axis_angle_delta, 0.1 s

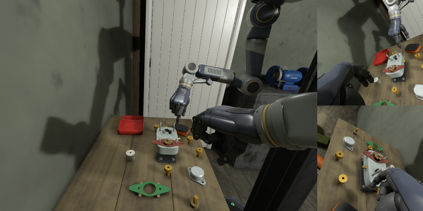R 385 -123 99, 0 0 -100, 46 89 0, 48, tips 15 3 124, 15 88 123, 6 44 74, -10 40 66, -21 39 60. L 397 246 222, 16 -27 -95, -47 82 -31, 55, tips 15 -12 124, 24 -82 125, 6 -82 126, -10 -40 66, -21 -39 60. Base. Camera 534 518 430, -6 -92 -39, -100 4 6

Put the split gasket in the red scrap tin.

right position: 2.4 4.9 2.5; rotation: 0.02 0.00 1.00 7.9; gripper: 3.6; thumb: 0.0 0.7 -1.1; index: 0.0 -0.6 -1.0; middle: 0.0 0.0 0.0; ring: 0.0 0.0 0.0; little: 0.1 0.0 -0.1
left position: 0.1 0.0 0.0; rotation: -0.61 0.79 -0.02 0.1; gripper: 5.5; index: 0.0 0.0 0.0; middle: 0.0 0.0 0.0; ring: 0.0 -0.1 0.0; little: 0.0 0.0 0.0
base: 0.0 0.0 0.0
